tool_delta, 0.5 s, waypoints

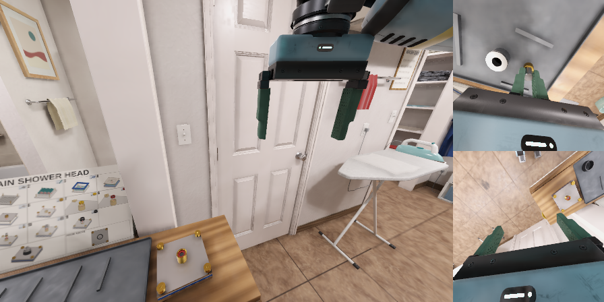R 117 58 235, 0 100 0, -100 0 3, 110. L -768 494 161, -1 100 -1, -87 -1 -49, 16. Base. Camera 545, 0 36 93, 100 0 0

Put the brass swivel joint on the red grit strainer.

R500500500 L516435437501500502485 B500500500
